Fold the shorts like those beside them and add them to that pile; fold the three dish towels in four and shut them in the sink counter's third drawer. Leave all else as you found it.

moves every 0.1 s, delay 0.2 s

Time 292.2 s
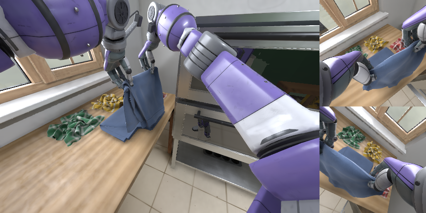C534 R488542388528596491415529543003t518540624i524558626m504558625r487554623e530515325 L470542349536593503579471447001t516458622i519441625m504442625r487447622e442508267 E466534

hold
hold
hold
hold
hold
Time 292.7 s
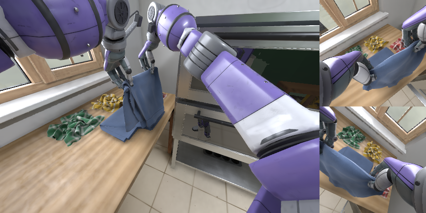C534 R488542388528596491415529543003t518540624i524558626m504558625r487554623e530515325 L470542349536593503579471447001t516458622i519441625m504442625r487447622e442508267 E466534

hold
hold
hold
hold
hold
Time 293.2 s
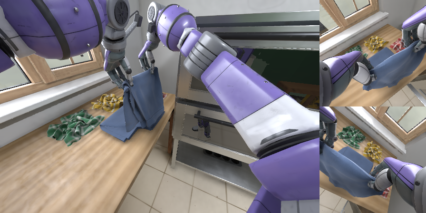C534 R488542388528596491415529543003t518540624i524558626m504558625r487554623e530515325 L470542349536593503579471447001t516458622i519441625m504442625r487447622e442508267 E466534

hold
hold
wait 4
R501498499502499497500 L502498499501499498500
R503497498504498495500e510498500 L503497497503498495500
R504496497505498495500 L503497496504498494500
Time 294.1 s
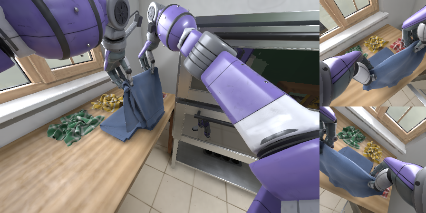C534 R488542388530595492415530543003t518540624i524558626m504558625r487554623e530515325 L470542349537593504579470447001t516458622i519441625m504442625r487447622e442508267 E466534

R504497496505498495500 L503497496504498494500
R504497496504497494500 L504497497503498494500
R504497496504498494500 L504497497503498494500
R503496496505498495500 L504496496503498494500e489497494
R504497497505498495500 L503496496504498494500e488495493
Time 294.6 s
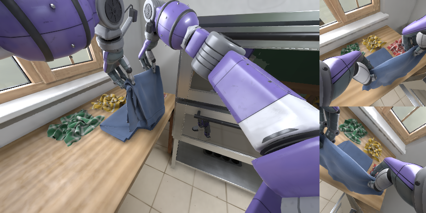C534 R491540386540592503417535543003t518540624i524558626m504558625r487554623e536515326 L473540348548587512578465448001t516458622i519441625m504442625r487447622e435509264 E466534

R504497497505497494500 L503496496504498494500
R504497496504497494500i496482493 L503497496503498494500
R506498496 L506498496
R509500495501500499500 L509500495501499499500
R511501495i497481492r501497499 L511501495
